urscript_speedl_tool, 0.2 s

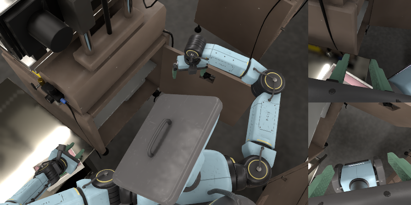R 180 1176 656, 0 100 0, 99 0 12, 110. L -295 1312 360, 31 67 68, 84 13 -52, 41. Camera 1995, 3 91 40, 100 -3 0

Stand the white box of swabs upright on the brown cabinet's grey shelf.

speedl(in_tool([0.000, 0.000, 0.000, 0.00, 0.00, 0.00]), a=5) # right
rq_move(0) # right
speedl(in_tool([-0.116, -0.112, -0.144, -0.21, -0.39, 0.27]), a=5) # left
rq_move(159) # left
